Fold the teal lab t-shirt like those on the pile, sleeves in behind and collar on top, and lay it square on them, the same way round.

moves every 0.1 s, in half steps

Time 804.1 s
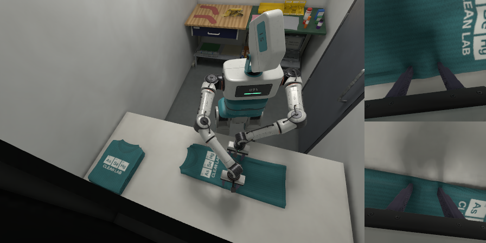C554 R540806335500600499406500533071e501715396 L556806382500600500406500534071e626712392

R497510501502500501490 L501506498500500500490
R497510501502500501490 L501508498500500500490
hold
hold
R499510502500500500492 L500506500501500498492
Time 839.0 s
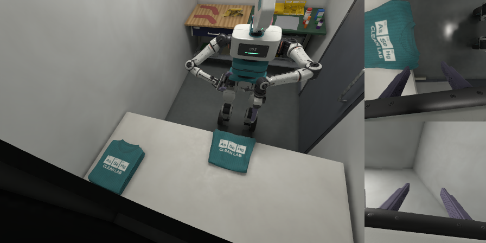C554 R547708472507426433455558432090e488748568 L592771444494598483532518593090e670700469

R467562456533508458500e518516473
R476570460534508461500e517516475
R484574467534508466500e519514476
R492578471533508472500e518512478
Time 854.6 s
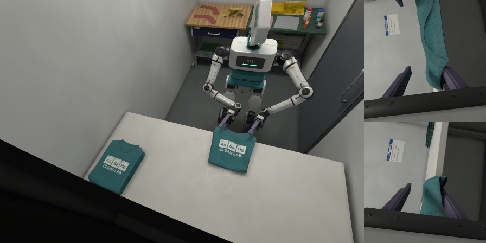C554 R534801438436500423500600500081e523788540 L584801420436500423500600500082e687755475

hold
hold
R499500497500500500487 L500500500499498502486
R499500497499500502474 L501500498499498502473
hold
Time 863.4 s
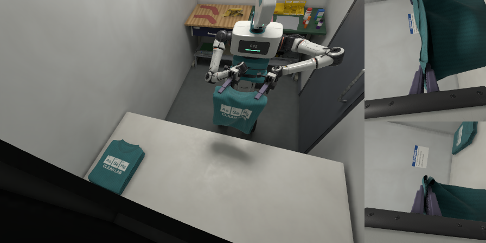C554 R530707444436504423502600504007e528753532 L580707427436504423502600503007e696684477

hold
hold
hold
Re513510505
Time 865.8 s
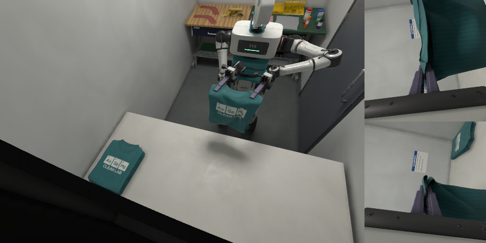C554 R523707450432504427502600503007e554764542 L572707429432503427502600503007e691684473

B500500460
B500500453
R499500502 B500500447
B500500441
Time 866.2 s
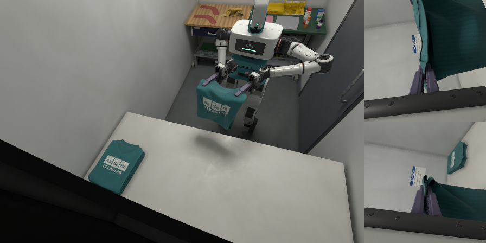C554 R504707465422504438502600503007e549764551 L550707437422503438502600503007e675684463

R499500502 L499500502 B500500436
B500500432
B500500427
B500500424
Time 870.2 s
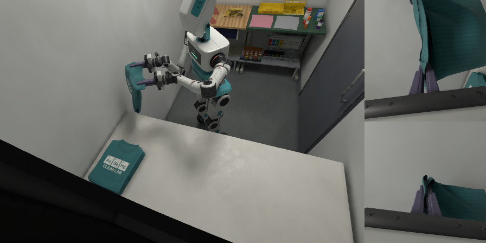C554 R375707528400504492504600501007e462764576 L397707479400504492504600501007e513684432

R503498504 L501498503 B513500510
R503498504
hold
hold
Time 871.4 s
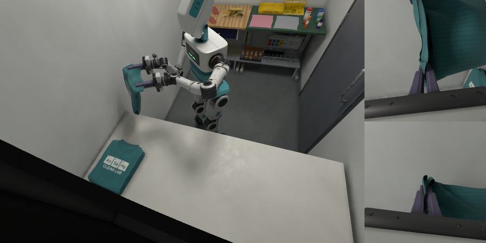C554 R372706521401503488503600501007e457764572 L396707473401503489503600501007e512684429

R496504495 L497504494 B542502540
R497504494 B552502549
R498502495 B556502553
B555502552
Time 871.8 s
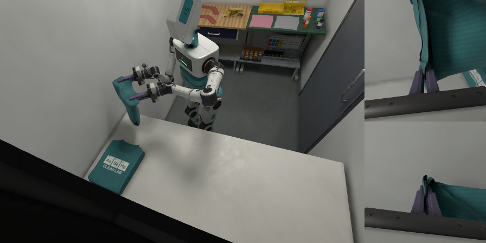C554 R359707486404504473504600502007e437764552 L390707442404504474503600502007e513684418

B549502547
B539502538
B526501526
B512501512
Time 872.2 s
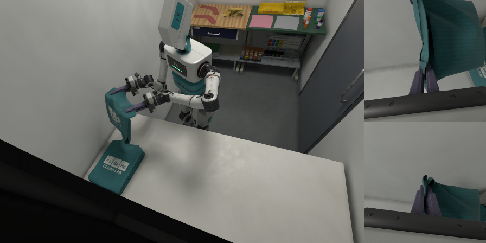C554 R354707461407504464503600503007e423764532 L389708421407504464503600502007e514684409

R503496508 L501496507 B508500508
B518500516
R498502499 L499502497 B535501530
R494506490 B548502541
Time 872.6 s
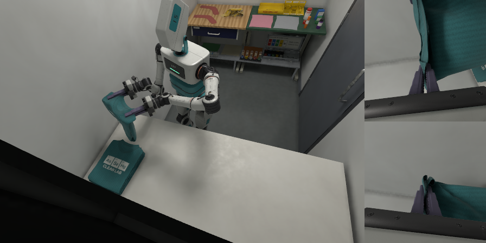C554 R352707446410504458503600502007e417764523 L389707408409503458503600502007e514684404

B555502548
R501498498 B557502550
L502498501 B553502547
B545502539
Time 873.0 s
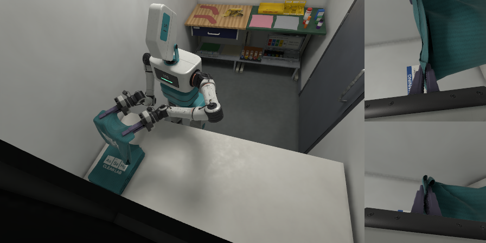C554 R350707408417504445503600503007e403764495 L392708377416504445503600503007e517684392

B533501528
B517501515
R501498507 L499496506
hold
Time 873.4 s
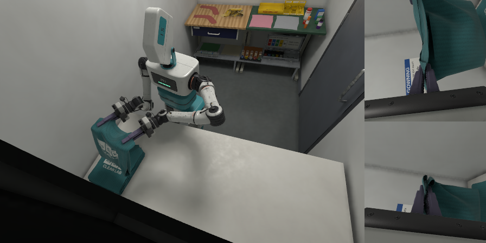C554 R350707399419504442503600503007e399764483 L394707368419504442502600503007e518684387

hold
hold
hold
hold
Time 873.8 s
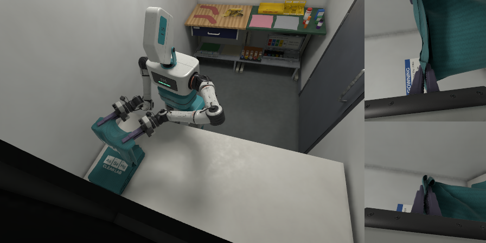C554 R350707399419504442503600503007e399764484 L394707369419504442502600503007e518684387

hold
hold
hold
hold
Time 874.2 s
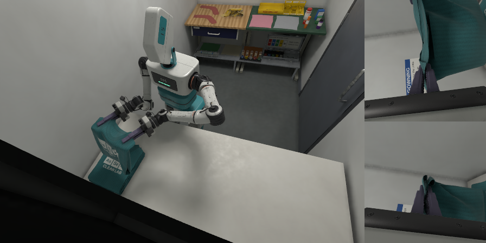C554 R350707399419504442503600503007e399764484 L394707369419504442502600503007e518684387

hold
hold
hold
hold
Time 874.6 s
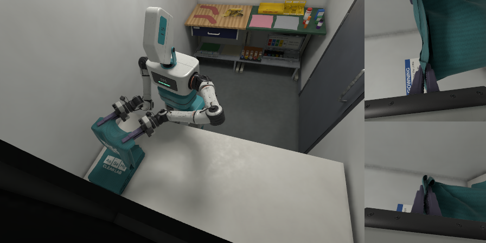C554 R350707399419504442503600503007e399764484 L394707369419504442502600503007e518684387

hold
hold
hold
hold
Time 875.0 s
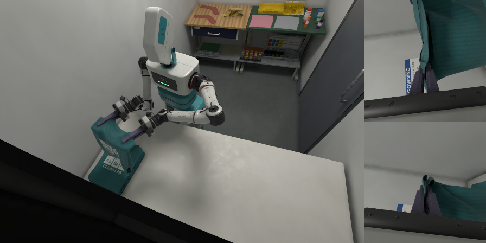C554 R350707399419504442503600503007e399764484 L394707369419504442502600503007e518684387

hold
hold
hold
hold
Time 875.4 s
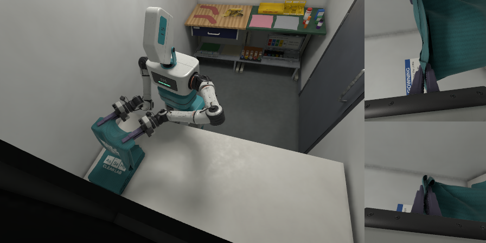C554 R350707399419504442503600503007e399764484 L394707369419504442502600503007e518684387

hold
hold
hold
hold
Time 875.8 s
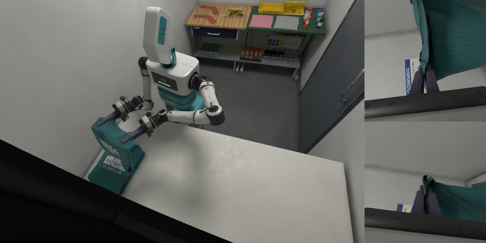C554 R350707399419504442503600503007e399764484 L394707369419504442502600503007e518684387

hold
hold
hold
hold
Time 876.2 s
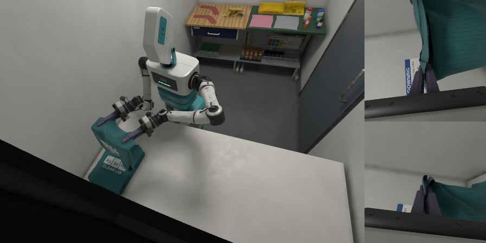C554 R350707399419504442503600503007e399764484 L394707369419504442502600503007e518684387

hold
hold
R495500497 L497500496
R490500493499500502500 L494500495
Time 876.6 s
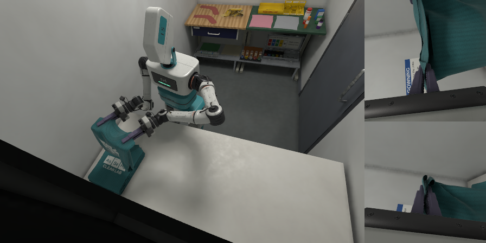C554 R350707399419504442502600503007e399764484 L393707368419504442502600503007e518684387

R485500490 L489500492
R482500486500498500500 L485500490499498502500
R478500482500496500500 L481500488499496502500
R474502480500496500500 L481500485500496500500
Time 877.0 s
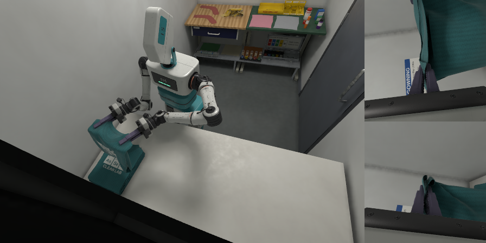C554 R345707395420503440502600503007e397763483 L390707366420503440502600502007e514685386

R472502476500496500500 L476502485500496500500
R468502474500496500500 L473502482500494500500
R464502470500494500500 L469502477500494500500
R461502466500492500500 L467502476500494500500e459498501
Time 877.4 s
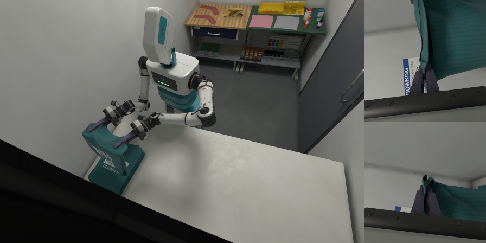C554 R338708389422503437502600503007e392761482 L383708361422503437502600503007e507685386

R462504465500494500500 L468504474500494500500e461496502
R462504465500494500500 L466504474500494500500
R462504465500494500500 L466506474500494500500
R462506465499494502500 L466504474500494500500
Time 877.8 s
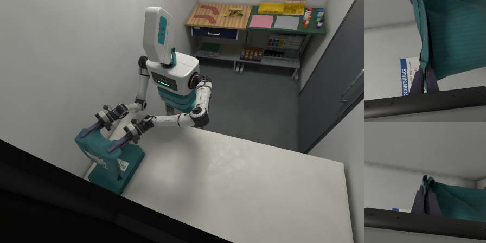C554 R329709381425503434502600503007e387758480 L376709356425503434502600503007e498686387

R462506465500494500500 L469506473500494500500
R463504463500492500500 L469506473500494500500
R463506463500492500500 L467506472500494500500e462504507
R461508462498494499500 L466506471500494500500e461504509
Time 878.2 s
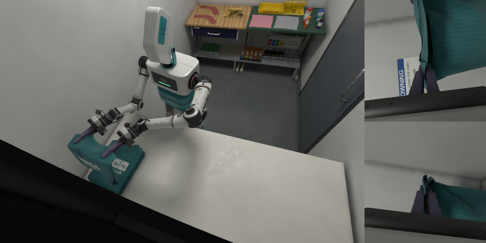C554 R320710373428503430502600503007e381754479 L368710349428503430502600503007e490687388

R462508460500494500500 L467508469500494500500e461508509
R463510458500494500500 L467510469500494500500e459514510
R462510460500494500500 L468510470500494500500e460514511
R464512461500494500500 L468514470500496500500e462516512
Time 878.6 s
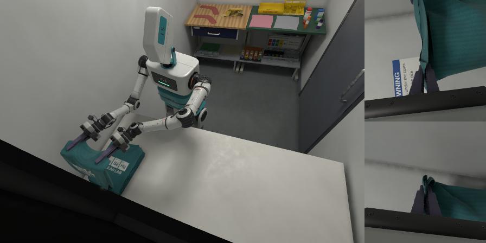C554 R313712364431504428502600503007e377748476 L362712343431503428502600503007e480690390

R469514464499494502500 L473514470500496500500
R475518466500496500500 L478516473500496500500
R481518472500498500500 L482518477
R487518477500498500500 L487520482500498500500
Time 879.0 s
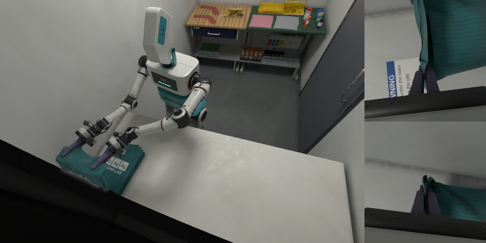C554 R306717356433503426501600503007e374743473 L356717337433503426501600503007e474694393

R490522481500498500500 L490522484
R491524486 L491522486
R494524490 L495524488
R496520491 L497522494
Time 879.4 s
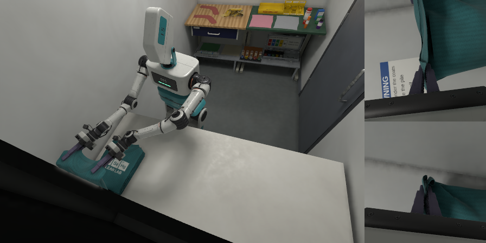C554 R305721354434503425501600503007e375741472 L354721334433503425501600503007e471699394

R497516492 L497516496
R498512495 L497512496
hold
R500500500
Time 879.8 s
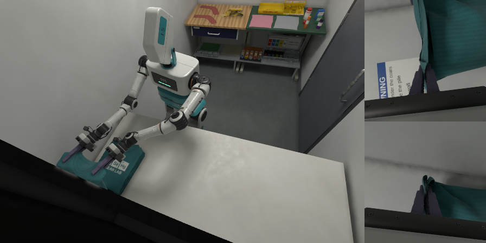C554 R304724352434503425501600503007e375740471 L354724333433503425501600503007e470701394

hold
hold
hold
hold
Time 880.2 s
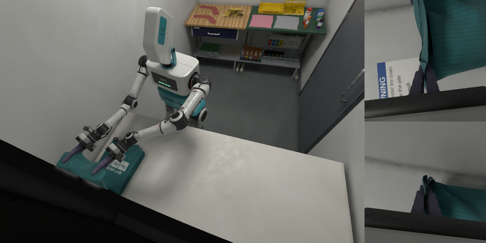C554 R304724352434503425501600503007e375740471 L354724333433503425501600503007e470701394

R499500502
R500500504 L502498501
hold
hold
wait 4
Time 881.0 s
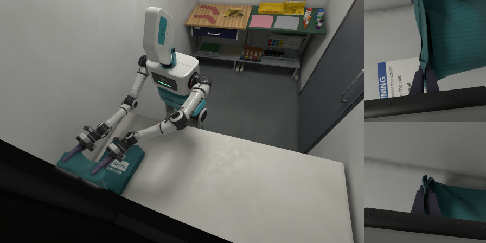C554 R304724353434503425501600503007e375741471 L354724333433503425501600503007e470701394

R500502500500498500500 L501504503500498500500
R502506501 L501510503
R503512504 L500514504
R502516505 L502516505
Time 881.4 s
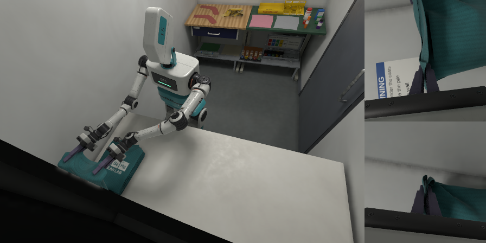C554 R304725353434503425501600503007e375742472 L354726334434503425501600503007e470702394

R503520508 L504520509e499504502
R503522511 L504522509
R505524512 L505522512
R506524514 L508524515
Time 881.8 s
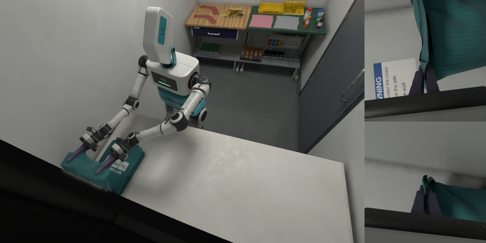C554 R305731356434503425501600503007e376746474 L355731336434503425501600503007e470703394

R508522520 L509524518
R510520523 L510522523
R511520526 L510520528502500501500
R511520531503500499500 L511518531
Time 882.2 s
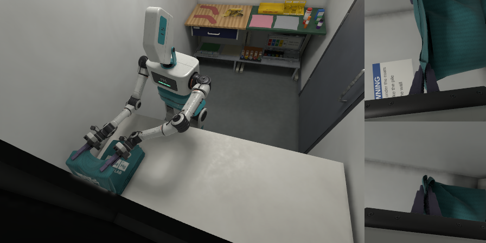C554 R308736361434504425501600504007e377752479 L357736342434504425501600504007e472706393

R511520531 L511518531503500499500
R511520531 L512520529e504502497
R512522529501500498500 L513522527e505502498
R510522528 L511522526501500498500e505506498
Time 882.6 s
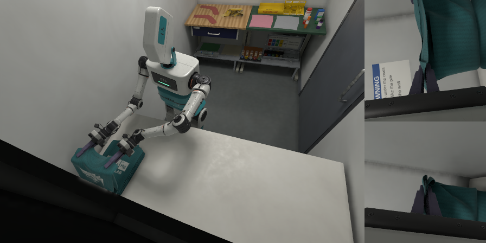C554 R310740368434505425502600505007e378758486 L360740348434505425502600505007e473707393

R509520525502500501500 L511522526503498499500e500510500
R509524525503500499500 L510524528e502506501
R509524525503500499500 L509524527503500499500e500508500
R511522526 L509522525
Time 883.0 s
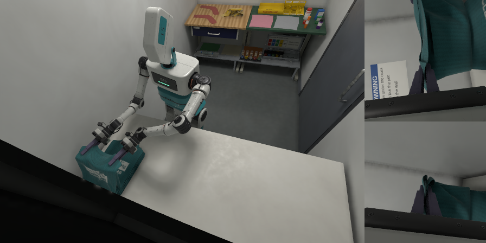C554 R313746374435507425503600507007e379763492 L362746354434507425502600507007e473708393

R511524526503502499500 L509524525503500499500
R509522525 L509522525503500499500
R509524525503500499500 L511524526503500499500
R509524525503500499500 L511526526503500499500
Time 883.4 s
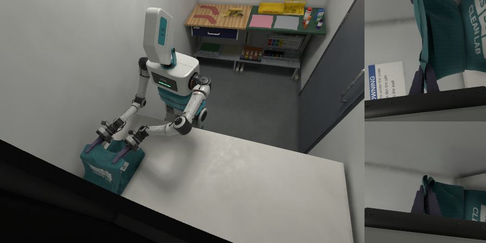C554 R315751379434508425503600508007e381768497 L365751360434509425503600509007e474711393

R510526523503500499500 L510526523503500499500
R510526523503500499500 L510526523
R509524525503500499500 L510524523503500499500
R509524525503500499500 L509524525504500497500e495508504
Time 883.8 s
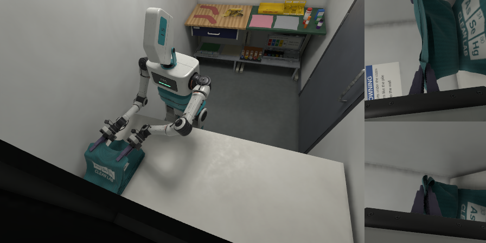C554 R318756385434510425504599510007e382771503 L367757365434511425504599511007e474715393

R510524523503500499500 L509524525e495506504
R509526525504500497500 L509526525503500499500
R508528524 L510526523503500499500
R509526523503500499500 L509526525504500497500
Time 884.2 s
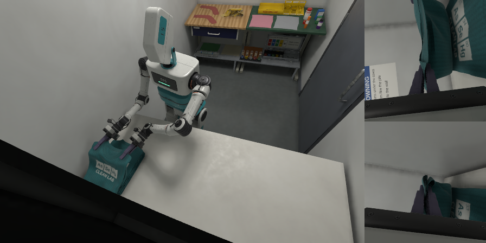C554 R320762390435513425505599512007e384773509 L369762370435513425505599512007e474717394

R510524523503500499500 L510526523505500498500
R510526523505500498500 L510526523
R510526523 L510526523503500499500
R509526523503500499500 L508526524504500497500
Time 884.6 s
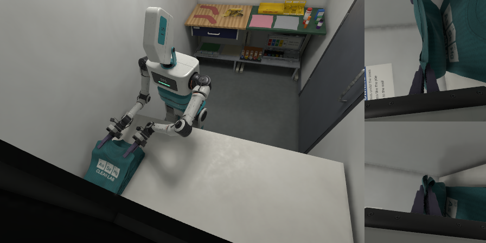C554 R322768395435515426506599515007e386775515 L371768376435515426506599515007e474721395

R508526524503500499500 L509526523e495510506
R510526523503500499500 L510528523503500499500e495510506
R510526523504502497500 L510526523504500500500
R509528523504502497500 L510526523505500498500
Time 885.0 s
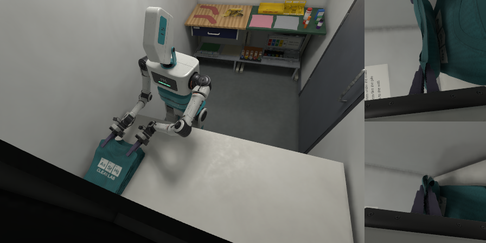C554 R324773400435517426507598517007e389777520 L373773380435517426506598517007e473723396

R510526521503500499500 L509526523
R510524521504500500500 L508524520503500499500
R508522520 L507522517503500499500
R506518514503500499500 L508518515503500499500
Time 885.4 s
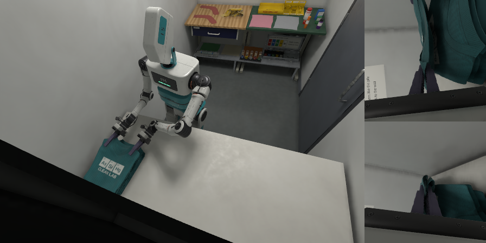C554 R326779405435520427508598520007e391778525 L375779385435520427507598520007e472727397

R504516513 L507516513503500499500
R503512511503500499500 L505514512
R504510509 L504510509501500498500
R503508506 L502506505
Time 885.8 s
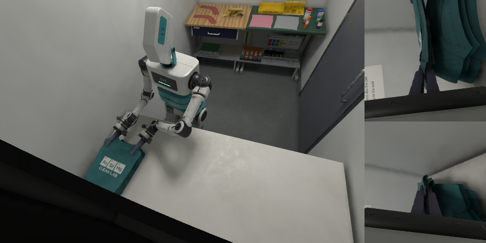C554 R327781407435521427508597521007e392778527 L377782387435521427508598521007e472729398

L501504503
R500502500
hold
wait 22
R502502501501500498500 L501502503502500501500
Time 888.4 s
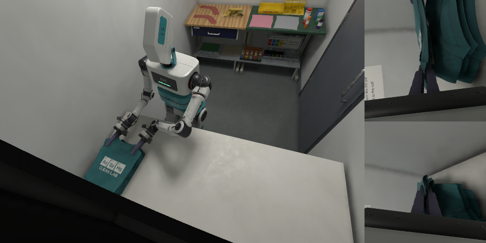C554 R327782407435521427508597521007e392778527 L377782387435521427508598521007e472729398

R503504504 L500504504503502499500
R503508506 L502506505
R503510508 L503508506
R503510508503500499500e510502507 L504510509
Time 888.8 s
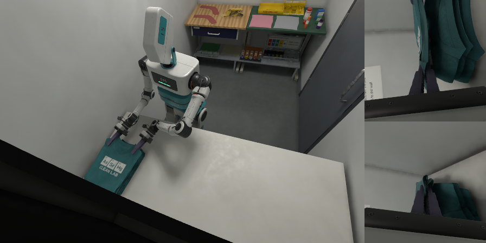C554 R328784408435522427509597521007e393778529 L377784389434522428509597521007e473730399

R503510511 L504510509503500499500
R505508512 L504510509
R504508509 L504508509
R503506506 L503506508
